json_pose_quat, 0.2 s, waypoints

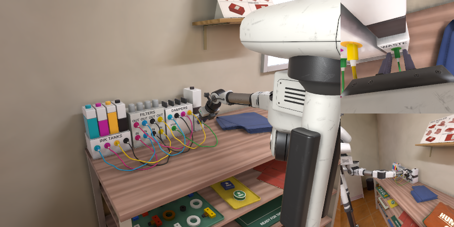R 977 -259 61, 65 1 -76, 2 -100 0, 30. Base. Camera -79 507 532, 84 -45 -31, -49 -87 -6
{"arm": {"position": [0.977, -0.259, 0.061], "rotation": [0.002, -0.938, -0.011, -0.347], "gripper": 0.030}, "base": [0.000, 0.000, 0.000]}

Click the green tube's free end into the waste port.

{"arm": {"position": [0.963, -0.259, 0.085], "rotation": [0.002, -0.938, -0.010, -0.346]}}
